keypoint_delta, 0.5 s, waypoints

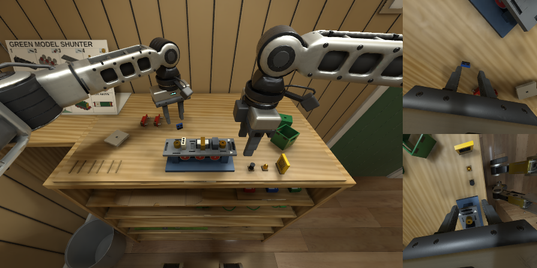R 112 282 254, -3 100 0, 0 0 -100, 54. L -94 330 410, 0 100 -1, -88 0 -47, 38. Base. Head 0 45. Camera 394, 0 71 71, 100 0 0

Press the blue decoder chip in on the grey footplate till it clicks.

R617529484506501501506501501 L511506502501500501501499501 B500500500
